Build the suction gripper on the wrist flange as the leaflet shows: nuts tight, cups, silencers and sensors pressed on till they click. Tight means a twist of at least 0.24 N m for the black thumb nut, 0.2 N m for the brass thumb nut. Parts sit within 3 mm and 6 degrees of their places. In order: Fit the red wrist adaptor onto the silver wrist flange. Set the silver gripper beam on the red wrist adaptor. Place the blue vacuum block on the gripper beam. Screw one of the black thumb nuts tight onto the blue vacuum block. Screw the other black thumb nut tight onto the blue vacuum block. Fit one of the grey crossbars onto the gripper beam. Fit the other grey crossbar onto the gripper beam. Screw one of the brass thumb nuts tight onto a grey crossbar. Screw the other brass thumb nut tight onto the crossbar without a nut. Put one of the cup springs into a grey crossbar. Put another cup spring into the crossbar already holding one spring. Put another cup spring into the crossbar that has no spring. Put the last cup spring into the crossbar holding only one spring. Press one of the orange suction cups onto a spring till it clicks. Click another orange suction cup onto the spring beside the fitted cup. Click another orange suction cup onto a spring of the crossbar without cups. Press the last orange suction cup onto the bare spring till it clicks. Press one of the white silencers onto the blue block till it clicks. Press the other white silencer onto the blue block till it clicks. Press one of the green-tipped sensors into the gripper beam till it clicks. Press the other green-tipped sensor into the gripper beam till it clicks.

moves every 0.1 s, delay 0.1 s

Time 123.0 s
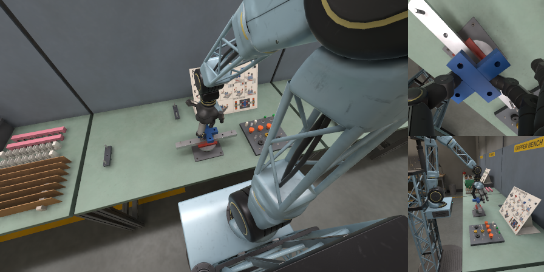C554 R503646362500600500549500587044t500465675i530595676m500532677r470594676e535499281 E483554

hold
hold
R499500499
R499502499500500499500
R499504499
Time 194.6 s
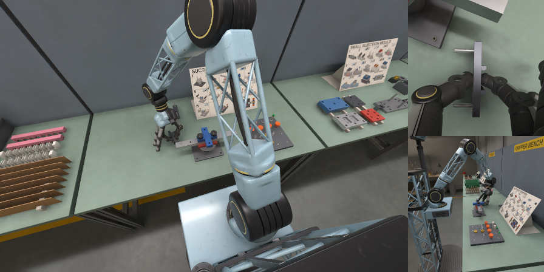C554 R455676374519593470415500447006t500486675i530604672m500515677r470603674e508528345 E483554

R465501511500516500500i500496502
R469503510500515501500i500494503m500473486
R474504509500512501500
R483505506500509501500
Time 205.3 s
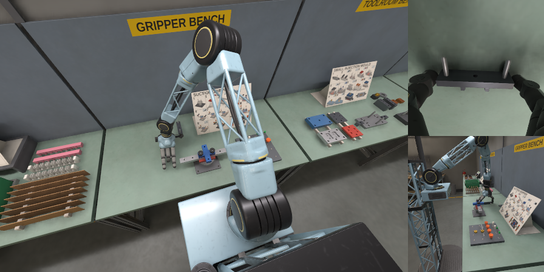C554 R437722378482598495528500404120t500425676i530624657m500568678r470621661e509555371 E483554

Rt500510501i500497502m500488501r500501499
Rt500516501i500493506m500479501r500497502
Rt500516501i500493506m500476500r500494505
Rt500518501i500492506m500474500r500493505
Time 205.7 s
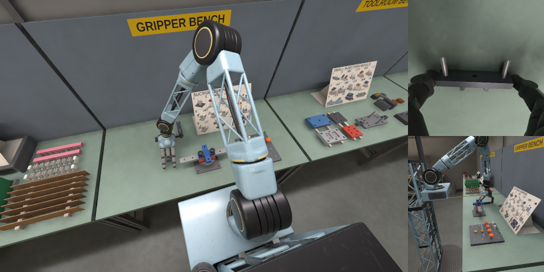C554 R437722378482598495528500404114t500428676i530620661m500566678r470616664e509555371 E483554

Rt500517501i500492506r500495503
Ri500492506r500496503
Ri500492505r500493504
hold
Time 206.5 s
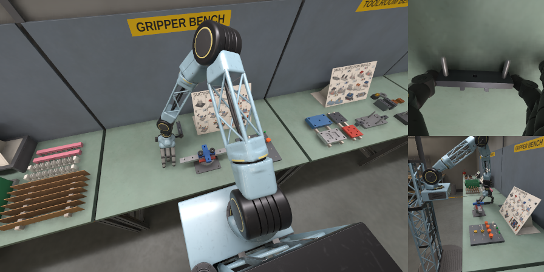C554 R437722378482598494528500404114t500428676i530604672m500566678r470602673e509555371 E483554

Ri500496502m500475500r500495502
Ri500496502r500495502
hold
R500498500
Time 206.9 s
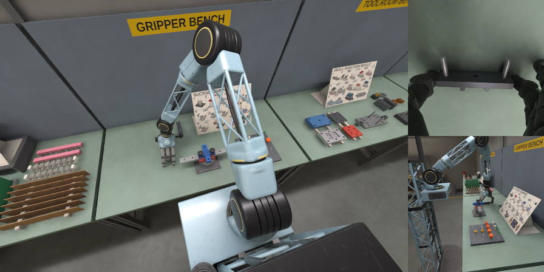C554 R437722378482598494528500404114t500429676i530597675m500566678r470596675e509555371 E483554

R500494500
R500491499
R500489499
R500489500
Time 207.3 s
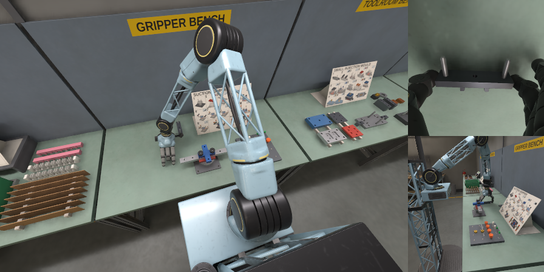C554 R437719378482598495528500404114t500428676i530595676m500566678r470595676e510554371 E483554

R500489500
R500492500
R500496500
hold
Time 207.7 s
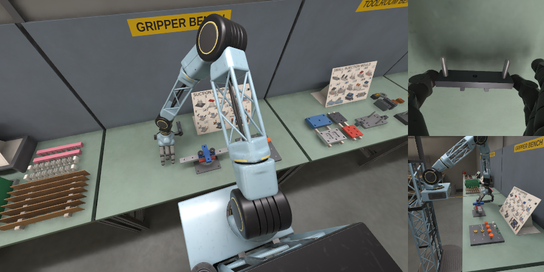C554 R437716378482598495528500404114t500428676i530595676m500566678r470595676e512551370 E483554

hold
R501486499501499498500
R502472497501499496500
R506464493503500490500
R510467490504500484500
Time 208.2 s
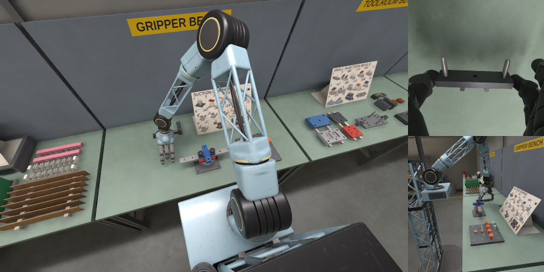C554 R438710378485599495528500404114t500428676i530595676m500566678r470595676e514547367 E483554

R511472486506500479500e467476466
R514478484507500475500e460485468
R516483483508500473500e454493471
R516487482508501471500
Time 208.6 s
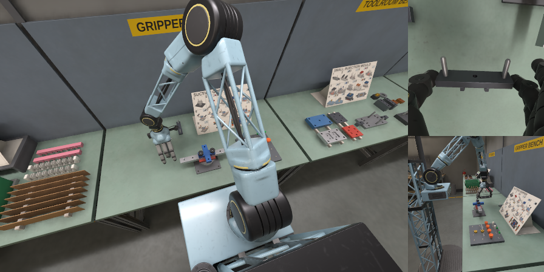C554 R443699373511599503528500404114t500428676i530595676m500566678r470595676e503537354 E483554

R516489482509501471500
R517491481509500469500
R520491479509500467500
R521491479510500465500
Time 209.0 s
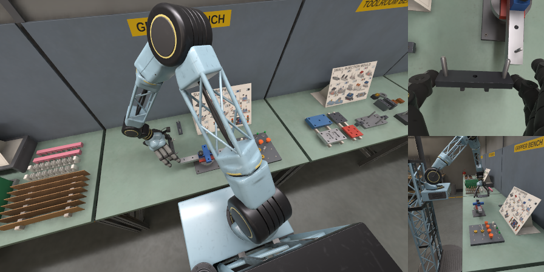C554 R451694366549586514527500404114t500428676i530595676m500566678r470595676e483539345 E483554

R522491478511500463500
R523493477511500462500
R523496477511500462500
R519505481509500469500
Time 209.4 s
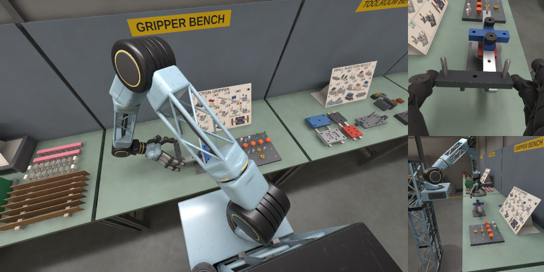C554 R461690357583551523527499404114t500428676i530595676m500566678r470595676e461553339 E483554

R513517487506500478500
R508518494503500488500
R504510498
R502502500501500499500
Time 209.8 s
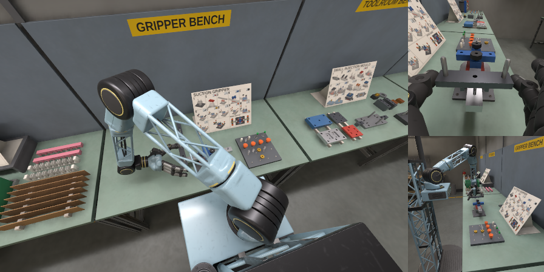C554 R468694351595519526527499404114t500428676i530595676m500566678r470595676e446573336 E483554

hold
R500500500
hold
hold
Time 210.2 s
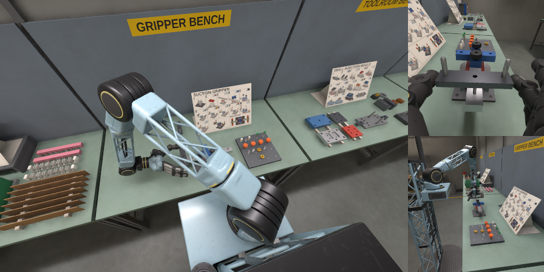C554 R468694351595518526527500404114t500428676i530595676m500566678r470595676e445574336 E483554

R500501500500501499500
R499503500500502499500
R500505500
R500505500
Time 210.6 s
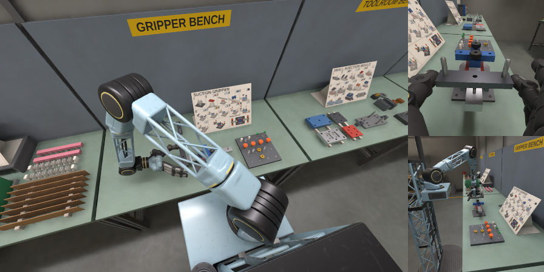C554 R468695351595517525525499403114t500428676i530595676m500566678r470595676e444575337 E483554

R500505500
R500505500
R500505500
R501505500
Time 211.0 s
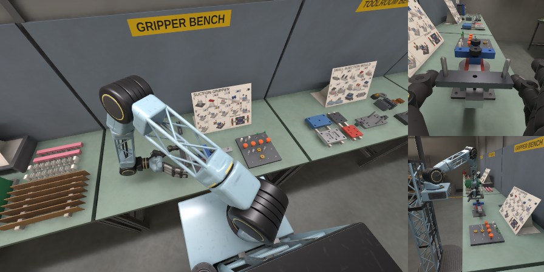C554 R468697351595517525525499403114t500428676i530595676m500566678r470595676e444577337 E483554

R501505500
R500505500
R500505500
R500505500
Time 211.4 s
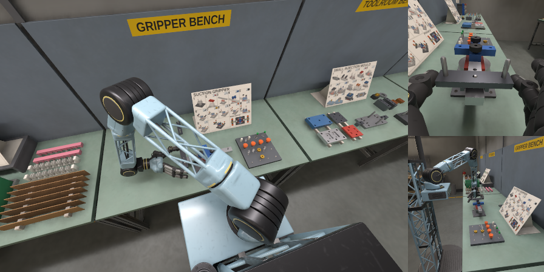C554 R468699351595517525525499403114t500428676i530595676m500566678r470595676e443579337 E483554

R500505500
R500504500
hold
R500501500
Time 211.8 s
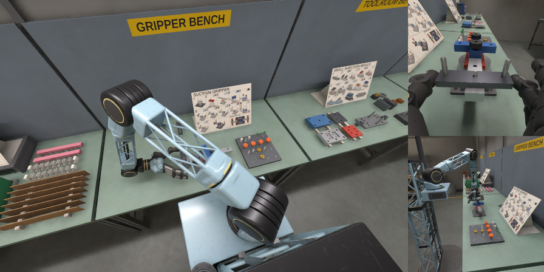C554 R468702351595517525525499403114t500428676i530595676m500566678r470595676e442581338 E483554

hold
hold
R500500500
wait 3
Rt500514501m500480500
Rt500505501m500492501
Rt500499500m500501500
hold
R501500500t500499500
Rm500501500
Rt500498500m500502500
Rt500496501m500504500
Rt500497501m500503500
Rt500497500i500513493m500505500r500513493
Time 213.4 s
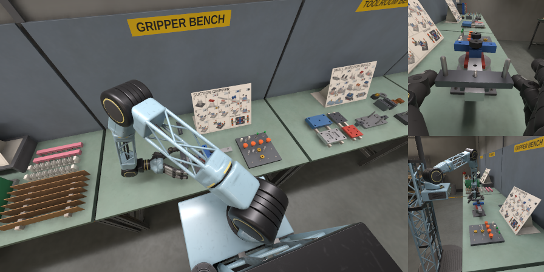C554 R468702351595517525525499403122t500424676i530595676m500570678r470595676e442581338 E483554

Rt500497500i500519489m500506500r500520489
Ri500522486
R500498500t500499500i500516489r500514490
R500486500i500511492r500511491
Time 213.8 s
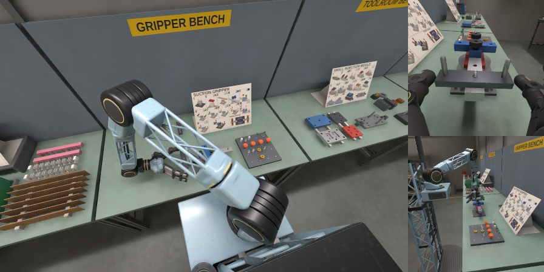C554 R468702351595517525525499403132t500420676i530613666m500576678r470612667e442581338 E483554

R500471500500500501500t500501500i500506495r500509493
R498457505499500504500
R494453512498501507500i500502498r500502498
R486464526497501512500i500503497
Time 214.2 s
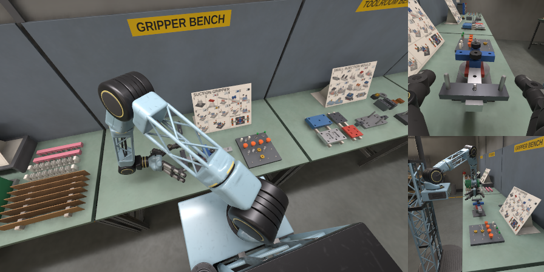C554 R467691352595520525525499403132t500421676i530622659m500576678r470624657e447571336 E483554

R480482539496500518500r500501499
R477499547495500521500r500503497
R478509548494500522500i500504496r500503497
R480515548494500522500r500504496
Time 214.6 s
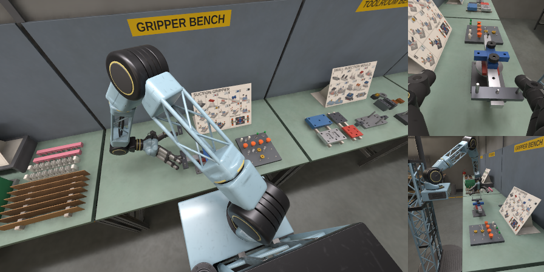C554 R460683366588542522525500403132t500421676i530622660m500576678r470622660e460555340 E483554

R482517549494499523500
R487517551495499524500
R492517552495499524500
R497517552494499524500
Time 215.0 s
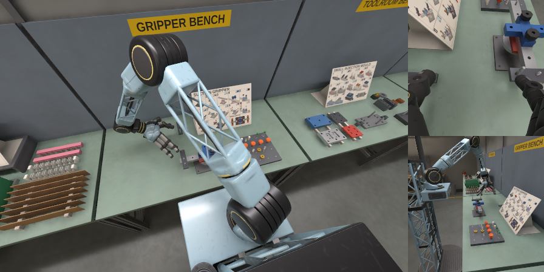C554 R452689386570569517525499403132t500421676i530622659m500576678r470621660e472552349 E483554

R500518553494499524500
R504517553494500524500
R508518553494500523500
R508519550495499522500
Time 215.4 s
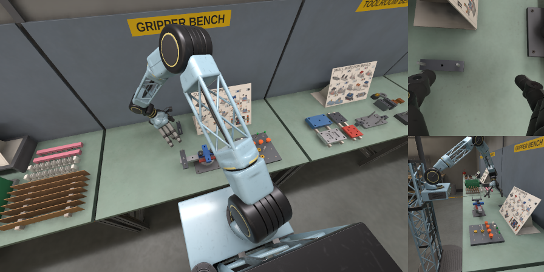C554 R450697408545589511525499403132t500421676i530622659m500576678r470621660e490552361 E483554

R508522544495499521500
R506524532496500516500
R504527522497500511500
R502529511499500507500
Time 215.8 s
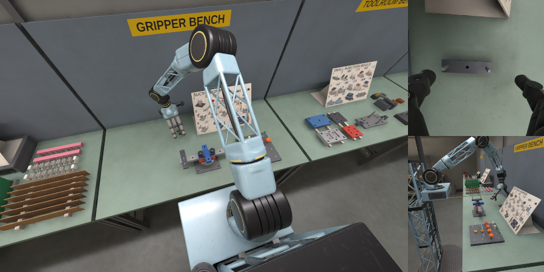C554 R453705426520598504526499403132t500421676i530622659m500576678r470621660e507558373 E483554

R501527505500500504500
R501517502
R500507500
hold
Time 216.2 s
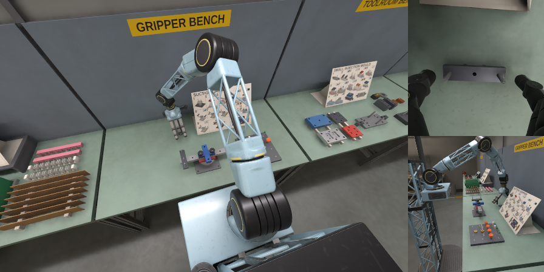C554 R453715429514599503526499403132t500421676i530622659m500576678r470621660e510565378 E483554

R500500499
R500501500
R500509500
R500518500500500501500
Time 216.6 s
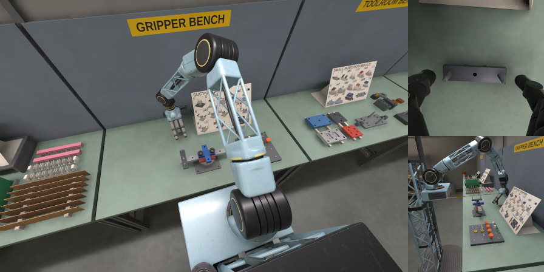C554 R453715429514599503526499403132t500421676i530622659m500576678r470621660e510565378 E483554

R500520499
R500514500t500501500i500503498m500499500r500503497
R500506500t500505500m500496500
hold
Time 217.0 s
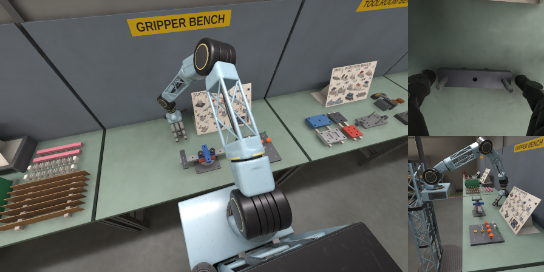C554 R453722429513599503526499403132t500421676i530623659m500576678r470621660e508570380 E483554

Rm500496500r500504496
Rt500502500m500496500
Rt500502500m500495500
Rt500502500m500495500
Rt500503500m500495500
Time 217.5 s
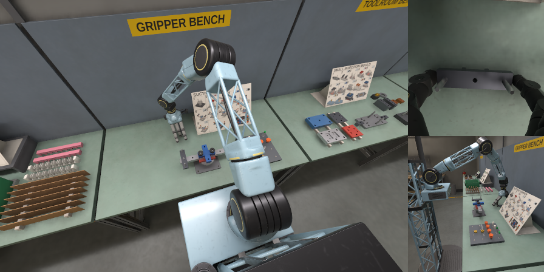C554 R453723429513599503526500403121t500426676i530624657m500570678r470620661e508570380 E483554

Rt500498500m500495500
Rt500502500i500499501m500495500r500504496
Rt500511501i500494505m500483501r500501499
R500500500t500521501i500493506m500472500r500498502
R500499500t500522501i500492506m500468499r500495504
R501488498t500524500i500492506m500466498r500494505
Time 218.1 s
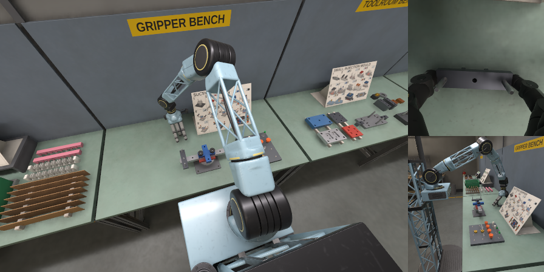C554 R453723429513599503526500403114t500428676i530620661m500565678r470618663e508570380 E483554

R503476495500501500500t500523501i500492506r500493505e510483494
R507472487500510500500i500492505m500465498
R511477480500521500500i500492505r500497502
R515481471500530500500i500492505
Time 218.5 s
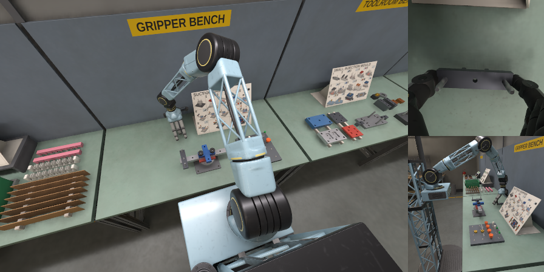C554 R454715427513599503521500402113t500429676i530611668m500566678r470608670e511564378 E483554

R519482464499534500500i500492505r500501499
R523481460499536500500i500492504
R523481460499537500500i500493503
R523482460499537499500i500495502
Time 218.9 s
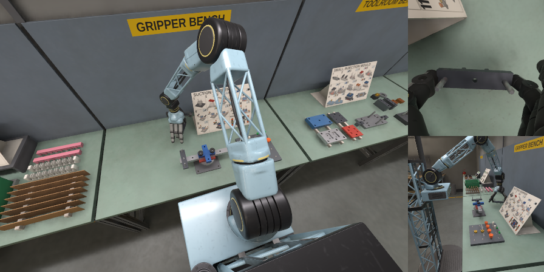C554 R462708413512599497474500403113t500429676i530601674m500565678r470604673e513551369 E483554

R523482461499537499500i500496502
R525482464499537500500
R527481466499537500500
R530481469499537500500
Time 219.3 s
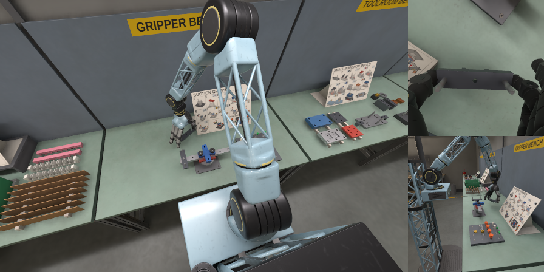C554 R472701397509599491428500430114t500429676i530595676m500565678r470603674e516537359 E483554

R531482472499537500500
R534482475499536500500
R536482477499536500500
R538481480499537500500
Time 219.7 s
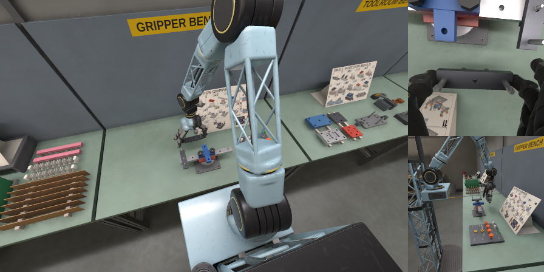C554 R484693384502599488403499477114t500429676i530594676m500565678r470603674e522526347 E483554

R539481482499537500500
R542482486499536500500
R543482488499536500500
R545482491499536500500
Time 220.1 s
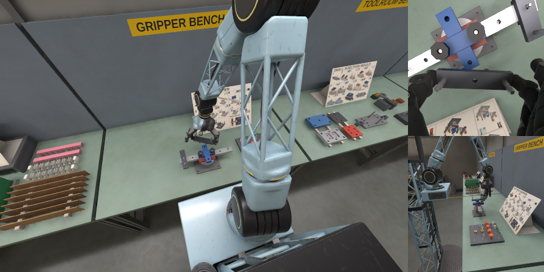C554 R500686377495599488405499530114t500429676i530594677m500565678r470603674e531516335 E483554

R545482492499536500500
R543484492499536500500
R539487493500536500500
R532493494500536500500
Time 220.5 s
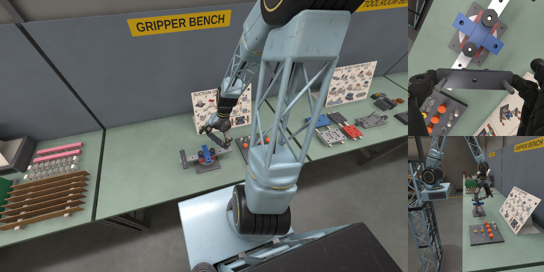C554 R519679373489599492433499575114t500429676i530594677m500565678r470603674e539510323 E483554

R527500495500533500500
R525513496500521499500
R524527496499508499500
R517534498
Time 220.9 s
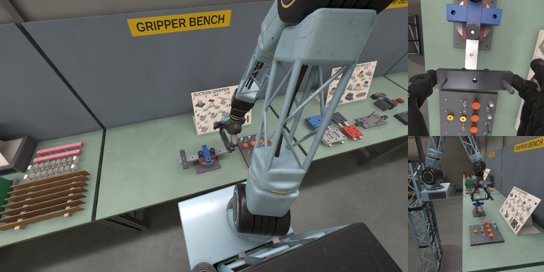C554 R531679372486599498472498596114t500429676i530594677m500565678r470603674e543508319 E483554

R508533499
R502521498
R500509499
hold
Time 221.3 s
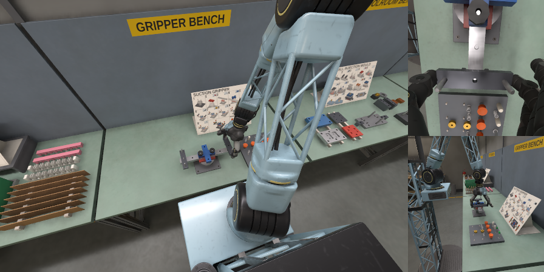C554 R536692370486599497473500596114t500429676i530594677m500565678r470603674e548515332 E483554

hold
hold
hold
R500501500500500501500
R500503500
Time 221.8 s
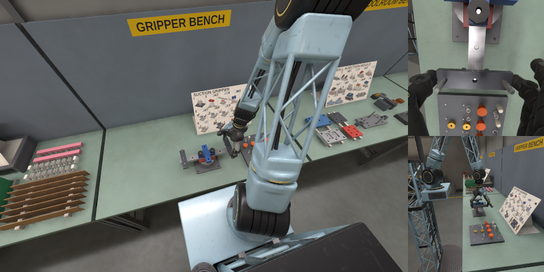C554 R536692371487599497473499596114t500429676i530594677m500565678r470603674e548515333 E483554

R500505500
R500505500
R500505500
R501505500
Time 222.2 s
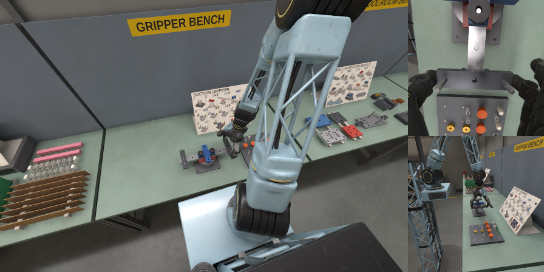C554 R535694371486599497473499596114t500429676i530594677m500565678r470603674e549516334 E483554

R500505500
R500505500
R500505500
R500505500
